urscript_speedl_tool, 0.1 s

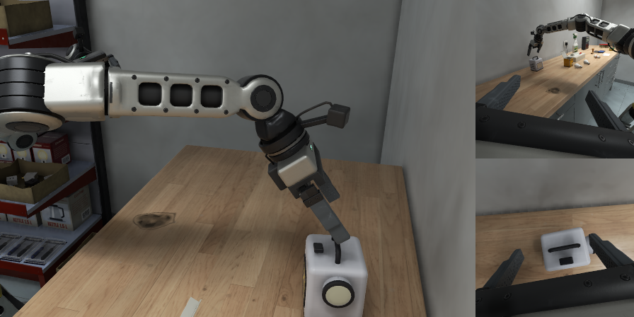R 144 338 591, 57 82 -6, -9 -1 -100, 110. L -359 261 1140, 46 7 -88, -85 30 -43, 110. Camera 1410, 0 39 92, 100 0 0

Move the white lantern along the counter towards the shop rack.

speedl(in_tool([-0.034, 0.031, 0.036, -0.04, 0.01, 0.07]), a=5) # right
rq_move(0) # right
speedl(in_tool([0.000, 0.000, 0.000, 0.00, 0.00, 0.00]), a=5) # left
rq_move(0) # left
